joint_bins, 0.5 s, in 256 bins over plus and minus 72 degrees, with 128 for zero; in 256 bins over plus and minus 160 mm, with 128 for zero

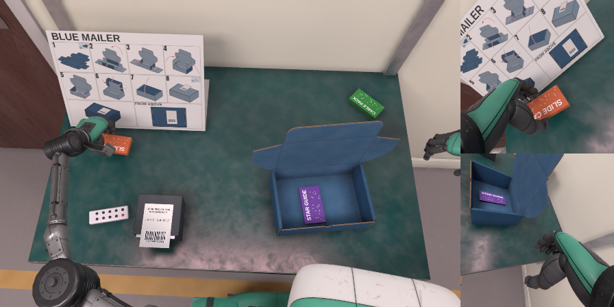R joints 61 76 -48 93 107 -69 -45, 511 -359 925, -1 -1 -100, 57 82 -1, 66, tips 14 6 125, 21 87 126, 4 87 126, -13 87 122, -28 89 109. L joints 62 70 -55 61 98 -48 -27, 580 549 838, 2 -3 -100, -99 13 -3, 48, tips 16 -14 124, 21 -77 125, 4 -77 125, -13 -77 121, -27 -73 109. Torso joints 218. Base. Camera 111 173 1848, 40 2 -91, 4 -100 0

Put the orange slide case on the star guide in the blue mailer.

128 128 128 128 128 128 128 174 128 128 128 128 128 128 128 128 128 128 128 128 128 128 128 135 140 130 149 142 109 108 88 128 128 128 128 128 128 128 128 128 128 128 128 128 128 128 129 128 128 128
